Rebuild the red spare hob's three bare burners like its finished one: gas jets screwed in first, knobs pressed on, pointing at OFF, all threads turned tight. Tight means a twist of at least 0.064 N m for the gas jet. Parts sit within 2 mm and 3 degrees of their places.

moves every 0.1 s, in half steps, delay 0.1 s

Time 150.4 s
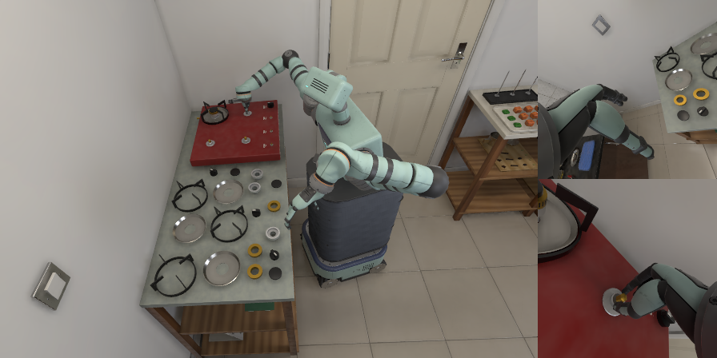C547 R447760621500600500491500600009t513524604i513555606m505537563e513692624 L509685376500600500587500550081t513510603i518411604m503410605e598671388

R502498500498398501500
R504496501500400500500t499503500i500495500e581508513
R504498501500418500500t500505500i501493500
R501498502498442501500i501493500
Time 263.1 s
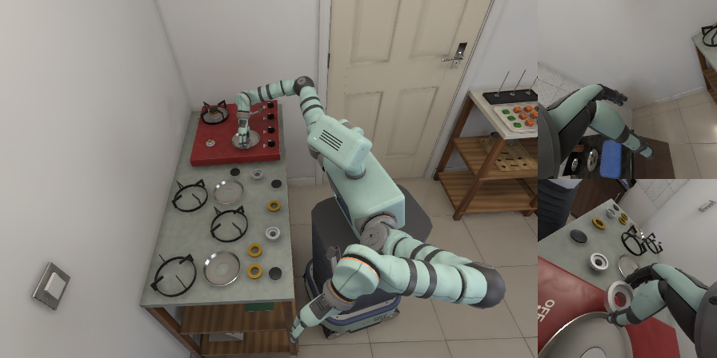C547 R451750541500600500470500404050t513507605i521569606m505569605e524690553 L509685303500600500586500550081t513510603i518411604m503410605e598671315

R487480581500526500500
R491490568502522500500
R495500550502516500500
R497508526502510500500
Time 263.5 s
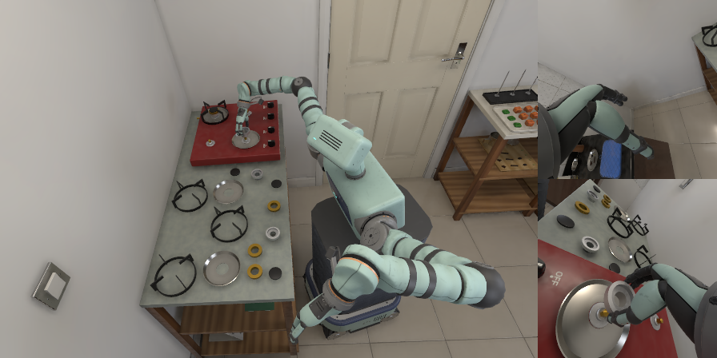C547 R448747558500600499453499412050t513507605i521569606m505569605e522690553 L509685303500600500586500550081t513510603i518411604m503410605e598671315

R500514508
R502510500
hold
R503496497
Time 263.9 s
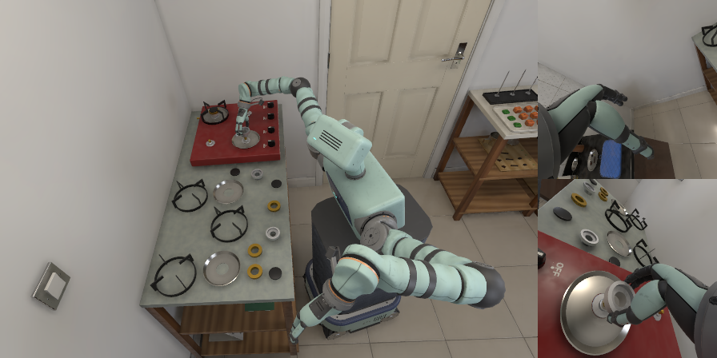C547 R447750561500600500450500413050t513507605i521569606m505569605e520690552 L509685303500600500586500550081t513510603i518411604m503410605e598671315

hold
Rt503526496i498487498
hold
hold
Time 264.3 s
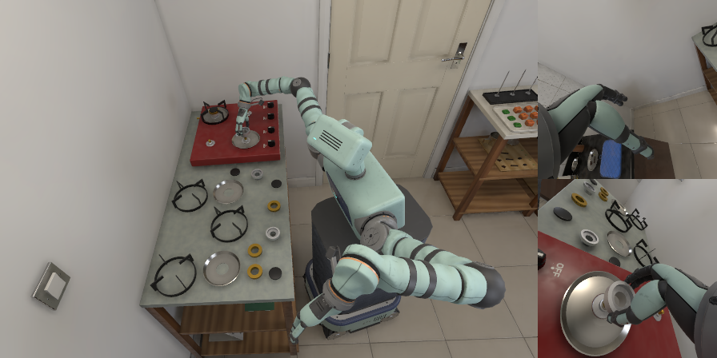C547 R447750560500600500450500413050t513506605i520569605m505569605e521690552 L509685303500600500586500550081t513510603i518411604m503410605e598671315

hold
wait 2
Rt500526496
hold
hold
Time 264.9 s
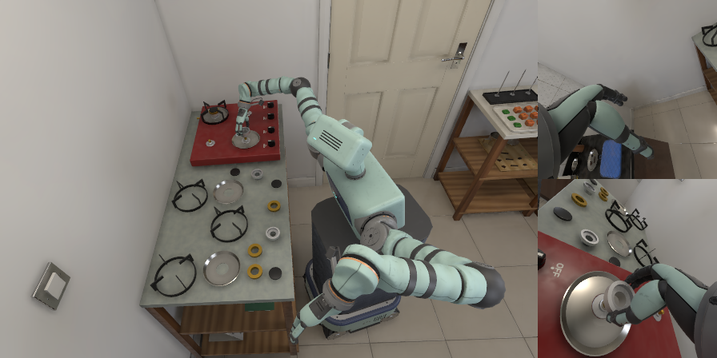C547 R447750560500600500450500413050t514506605i520569605m505569605e521690552 L509685303500600500586500550081t513510603i518411604m503410605e598671315

R502506499
R500518498
R500526498
R500530498
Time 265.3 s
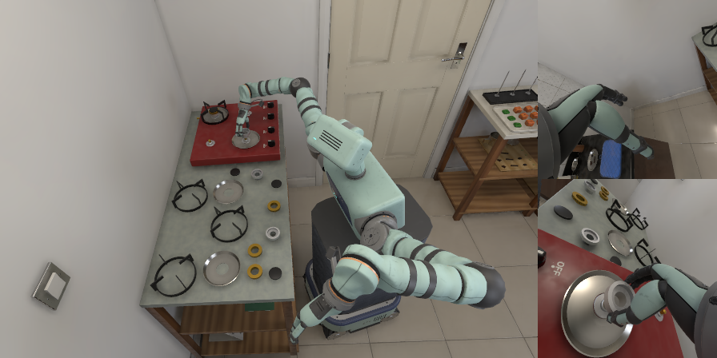C547 R447753560500600500450500413050t513506605i520569605m505569605e520691552 L509685303500600500586500550081t513510603i518411604m503410605e598671315

R502524500
R502514500
hold
R502498499
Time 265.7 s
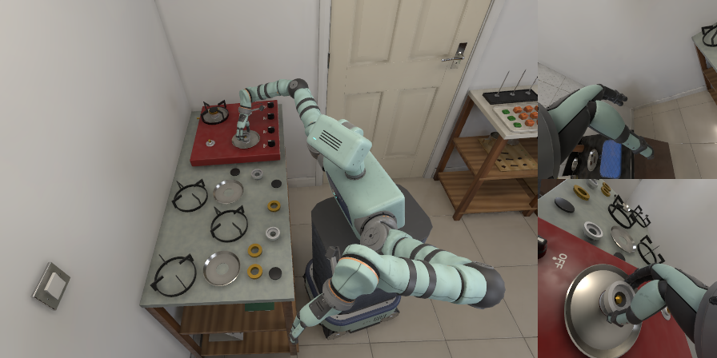C547 R447759560500600500450500413050t513506605i520569605m505569605e518692552 L509685303500600500586500550081t513510603i518411604m503410605e598671315

hold
hold
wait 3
R502494499
hold
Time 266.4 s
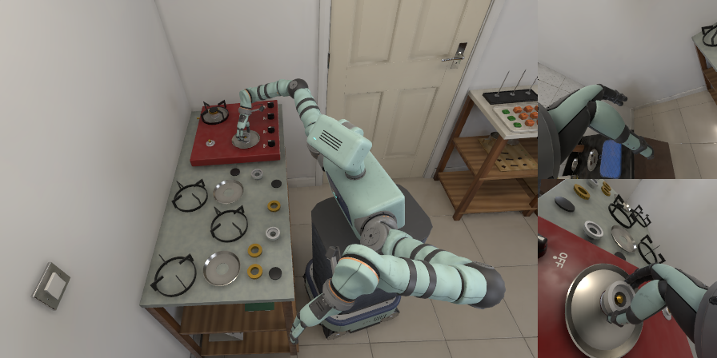C547 R447759560500600500450500413050t513506605i520569605m505569605e518692552 L509685303500600500586500550081t513510603i518411604m503410605e598671315

hold
hold
Rt500514499i499493499m500494499
Rt500501500i500499500m500499500
Rt500499500i500501500m500501500
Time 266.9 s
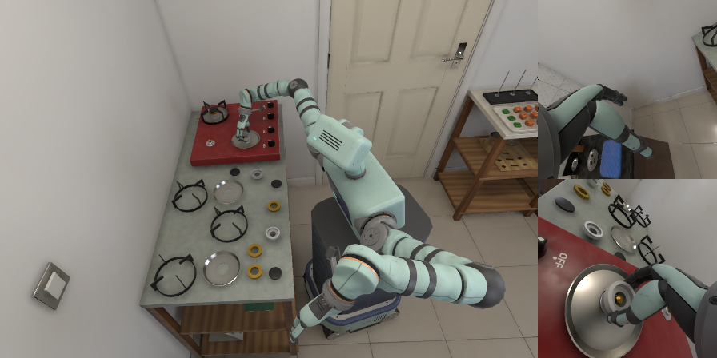C547 R447759560500600500450500413051t513506605i520570605m505569605e518691552 L509685303500600500586500550081t513510603i518411604m503410605e598671315

Rt500499500i500502500m500502500
Rt500499500i500502500m500502500
Rt500498500i500503500m500503500
Rt500493500i500508500m500508500
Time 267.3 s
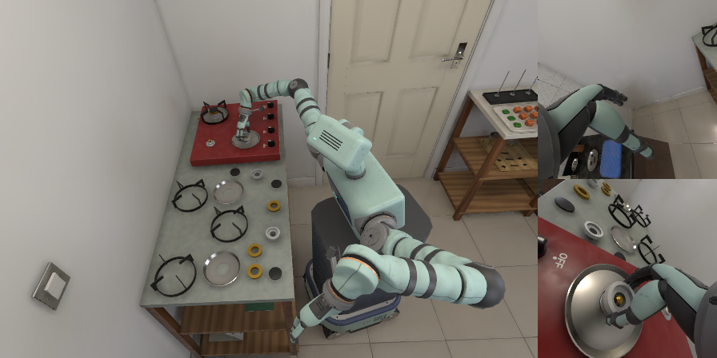C547 R447759560500600500450500413056t513503605i520572605m505571605e518691552 L509685303500600500586500550081t513510603i518411604m503410605e598671315

Rt500495500
Rt500498500
hold
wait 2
R502490499
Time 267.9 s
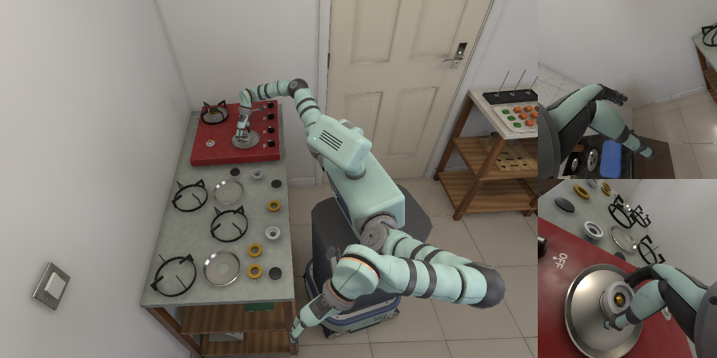C547 R447759560500600500450500413068t513499605i520579605m505579605e518691552 L509685303500600500586500550081t513510603i518411604m503410605e598671315

R502476499
R503466488500498500500t500499500i500501500m501502500
R504464470500496500500
R506470446500492500500e524498504
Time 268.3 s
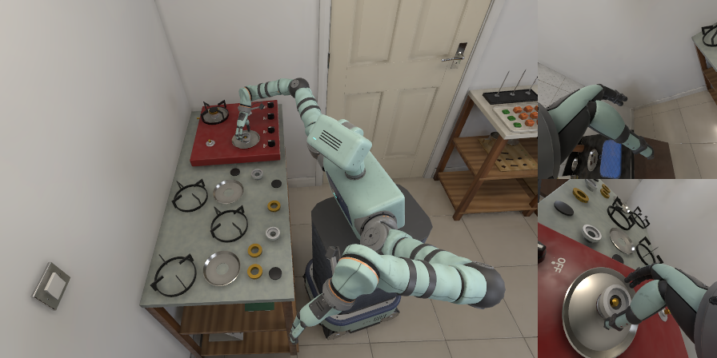C547 R447755559500600500451500413068t513499605i520580605m505579605e520691552 L509685303500600500586500550081t513510603i518411604m503410605e598671315

R508480421500488500500
R508488405500488500500
R508494397498488500500
R507498392498486500500
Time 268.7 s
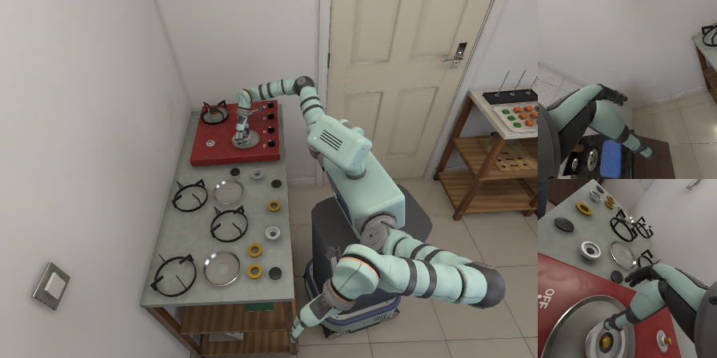C547 R448750543500600501457501410070t513498605i520580605m506581605e525689553 L509685303500600500586500550081t513510603i518411604m503410605e598671315

R505500392498486500500
R501500391498484500500
R497500392498482500500
R493500393498480500500
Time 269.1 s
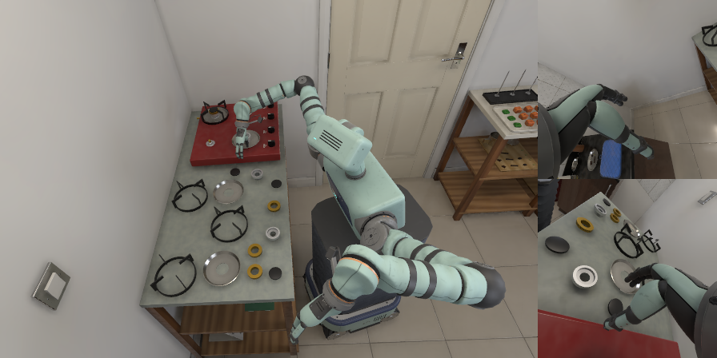C547 R449751519500600501468501405070t513498605i520580605m506581605e524689553 L509685303500600500586500550081t513510603i518411604m503410605e598671315

R491500392498478501500
R489500392500476502500
R488498394500476500500
R490498394498478500500
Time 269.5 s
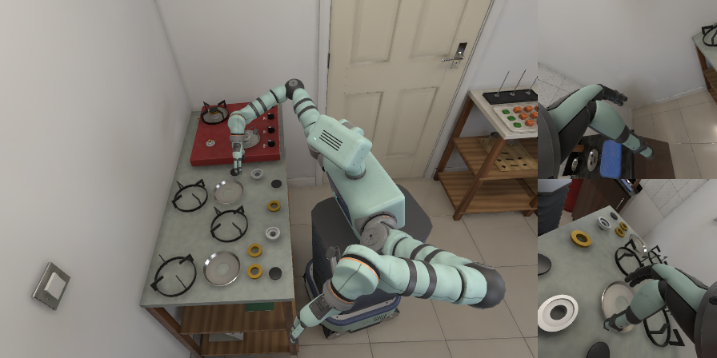C547 R447751495500600501484501401070t513498605i520580605m506581605e511691550 L509685303500600500586500550081t513510603i518411604m503410605e598671315

R494498395498478501500
R500500395498476501500e426506458
R507500394500478500500e426506452
R513498394500478500500e432508451
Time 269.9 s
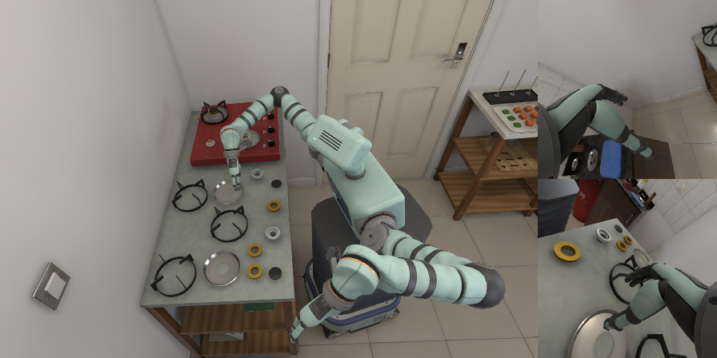C547 R445752472500600500502500400070t513498605i520580605m506581605e495694543 L509685303500600500586500550081t513510603i518411604m503410605e598671315

R521498396498478501500
R526498399498478501500
R530498400498478500500
R530500398498478500500
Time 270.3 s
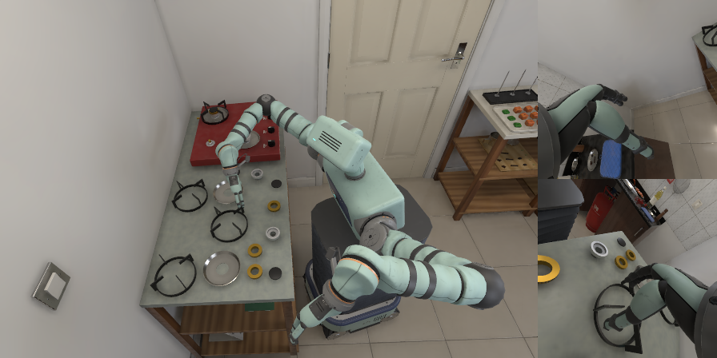C547 R449752448500600500519500402070t513498605i520580605m506581605e481695531 L509685303500600500586500550081t513510603i518411604m503410605e598671315

R528500398500480502500
R526498397500482502500
R525498397498486500500
R522500398498488500500
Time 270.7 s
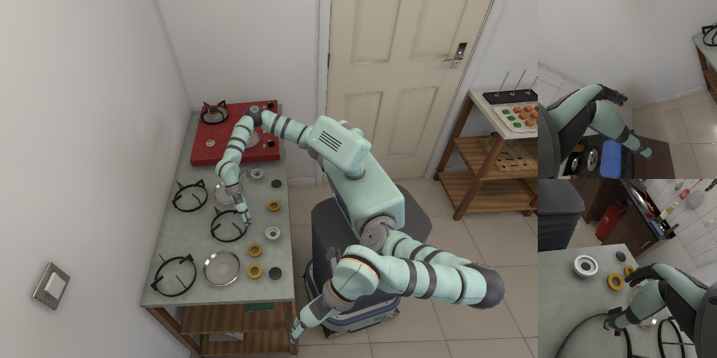C547 R456752425500600501534501406070t513498605i520580605m506581605e469697514 L509686303500600500586500550081t513510603i518411604m503410605e598671315

R520500398498490501500
R516502397498490501500
R514506398498490501500e484508395
R514520406498492501500
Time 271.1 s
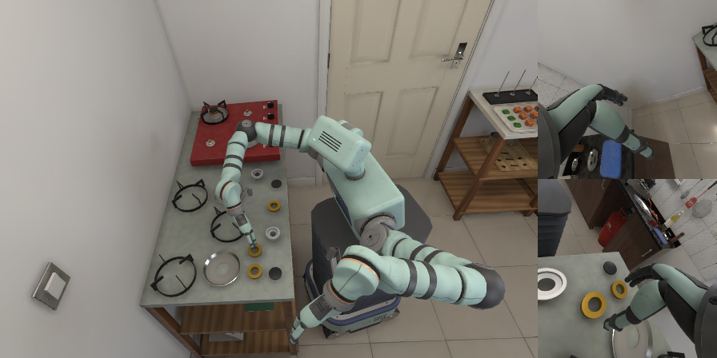C547 R460753401500600501543501410070t513498605i520580605m506581605e462699492 L509686303500600500586500550081t513510603i518411604m503410605e598671315

R513536419498492501500
R507546442498492500500
R504550470498494500500
R502546490
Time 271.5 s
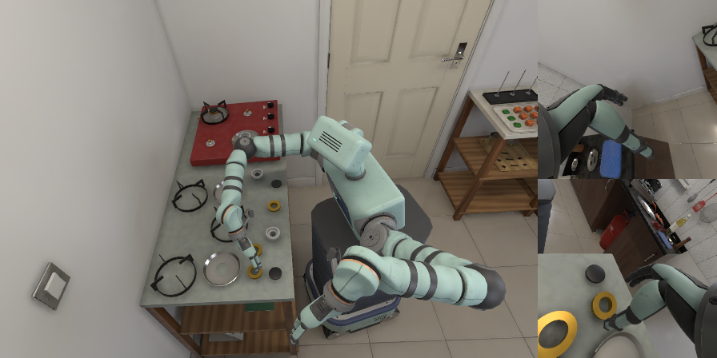C547 R463761383501600501549500413070t513498605i520580605m506581605e461704473 L509686302500600500586500550081t513510603i518411604m503410605e598671315

R500532500500500502500
R499518504500500502500
hold
R501498502
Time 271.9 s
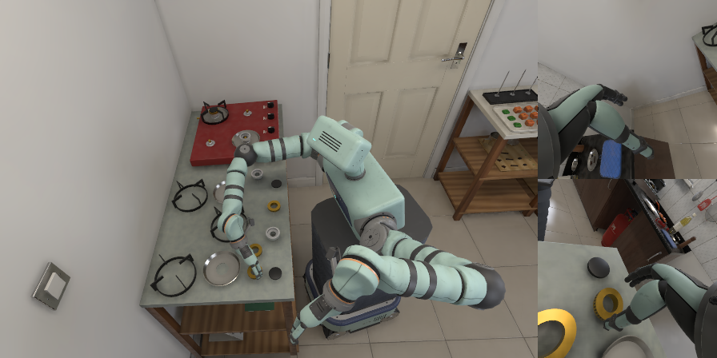C547 R463769381500600500550500413070t513498605i520580605m506581605e461709470 L509686303500600500586500550081t513510603i518411604m503410605e598671315

hold
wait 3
R501496504
hold
R501498504
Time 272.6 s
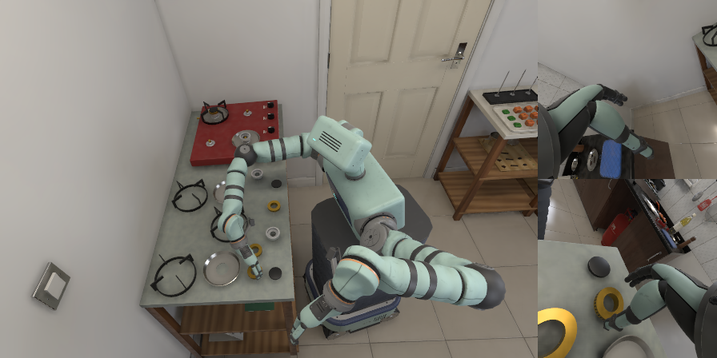C547 R463769381500600500550500413070t513498605i520580605m506581605e461709470 L509686303500600500586500550081t513510603i518411604m503410605e598671315

hold
hold
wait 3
R503506503
R503518503
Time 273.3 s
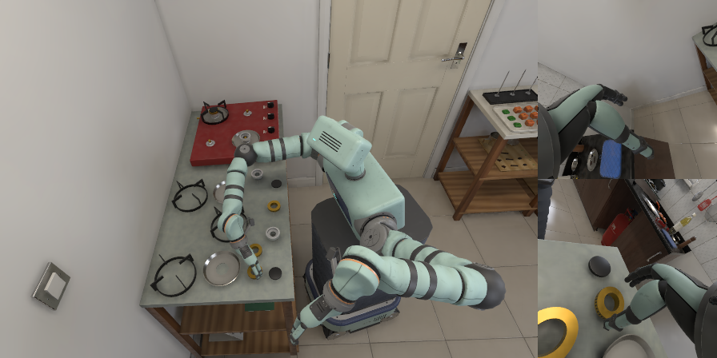C547 R463769382500600500550500413070t513498605i520580605m506581605e461709471 L509686303500600500586500550081t513510603i518411604m503410605e598671315

R501526502
R501530502t500502500i500497500m500497500
R501524502t500504500i500495500m500495500
R501514502t500504500i500495500m500495500
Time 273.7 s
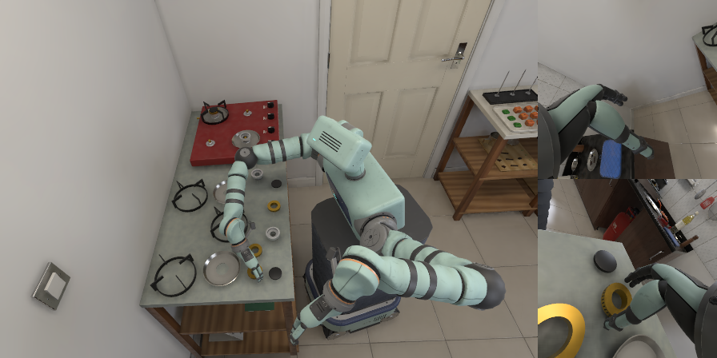C547 R463776382500600500550500413067t513499605i520579605m506579605e461712470 L509686303500600500586500550081t513510603i518411604m503410605e598671315

R501506502t500504500i500495500m500495500
Rt500504500i500495500m500495500
Rt499504500i500495500m500495500
Rt499504500i500499500m500495500
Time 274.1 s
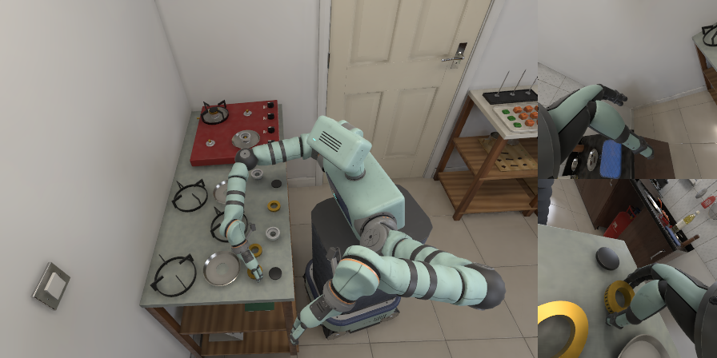C547 R463778382500600500550500413056t513504605i520573605m506573605e461714470 L509686303500600500586500550081t513510603i518411604m503410605e598671315

Rt500504500i500501500m500495500
Rt500499500m500495500
Rt500503500i500498500m500498500
Rt501513499i499492500m500495499
Rt501523497i499488499m499491498
Rt501525496i499488499m499489497
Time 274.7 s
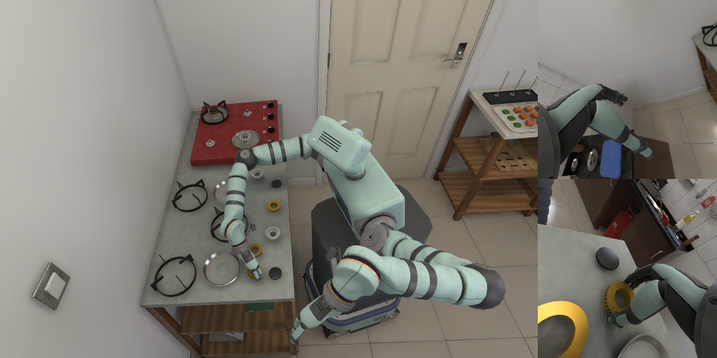C547 R463778382500600500550500413051t513506605i520571605m506569605e461714470 L509686303500600500586500550081t513510603i518411604m503410605e598671315

R503494503t501526496i499486499m499486497
R503484503m500486497
R501468502
R500452508500502500500t502526495m500487497
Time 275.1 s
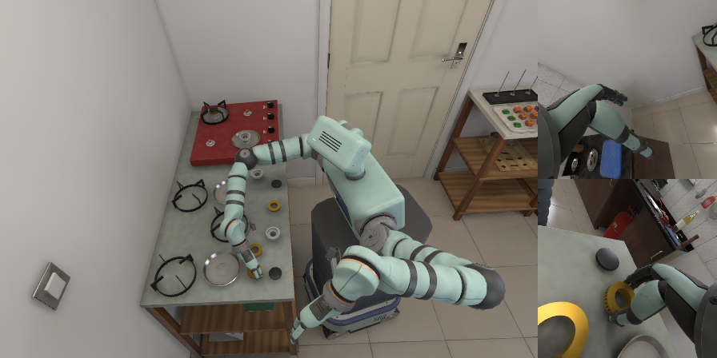C547 R463776382500600500550500413048t512508605i520569606m505568605e461713470 L509686303500600500586500550081t513510603i518411604m503410605e598671315

R499438518500506500500
R498432541500508500500
R493436566500508500500
R490452586500508500500
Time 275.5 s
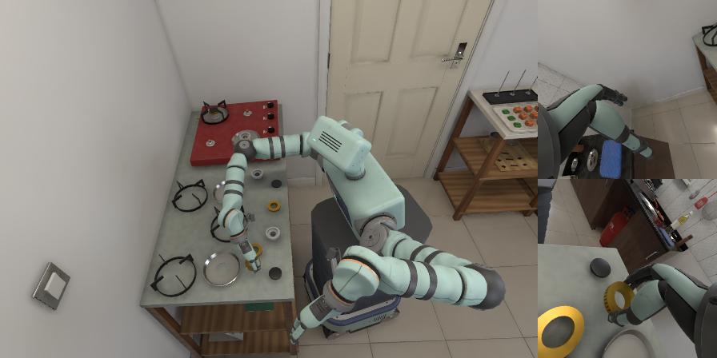C547 R462765386500600500547500412048t512508604i520569606m506568605e460705476 L509686302500600500586500550081t513510603i518411604m503410605e598671315

R487466600500508500500
R485478608500510498500
R484486610500510498500
R483488607500510500500
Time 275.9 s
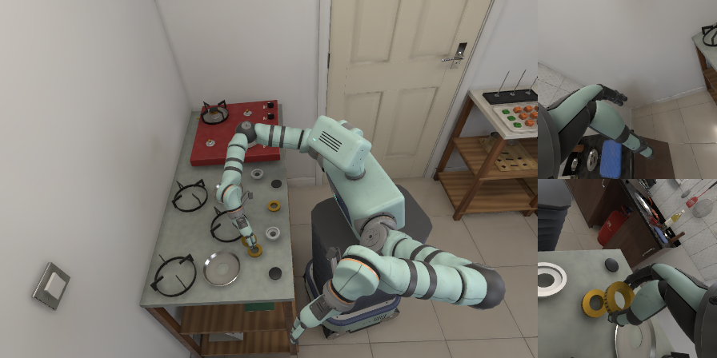C547 R459757407500600500540500408048t512508604i520569606m506568605e463699497 L509686303500600500586500550081t513510603i518411604m503410605e598671315

R481488607502510500500
R479490606502514499500
R476490608500520498500
R473488607500522500500
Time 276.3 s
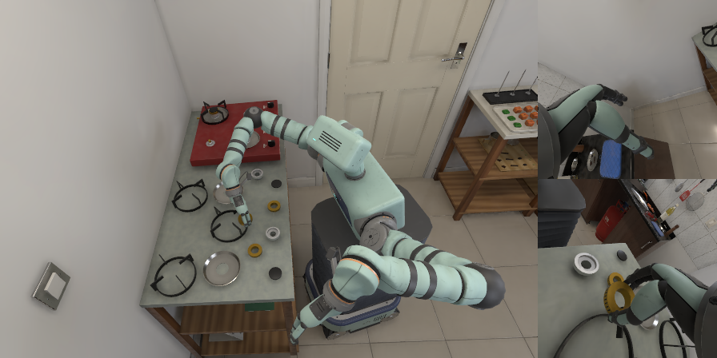C547 R454755430500600500532500405048t512508604i520569606m506568605e471698518 L509685303500600500586500550081t513510603i518411604m503410605e598671315

R473490607502522500500
R475490605502522499500
R479490606500522498500
R485490608500522500500
